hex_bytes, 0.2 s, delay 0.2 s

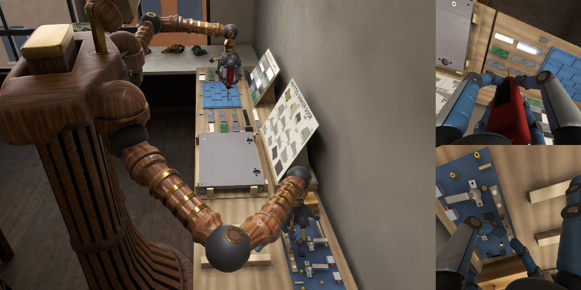R 260 1009 854, 0 100 1, -52 -1 86, 17, tips 0 -18 163, 145 0 159, 0 18 163, -144 0 159. L 59 814 1817, -1 100 0, -92 -1 38, 38, tips 0 30 177, 30 0 178, 0 -28 177, -28 0 177. Base. Camera 1097, 0 57 82, 100 1 0

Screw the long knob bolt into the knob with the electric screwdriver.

7FC7F1861800800800EA1800800800800800800800800800800800800800800800800800800E0D7F37FC803800800800800800800800800800800800800
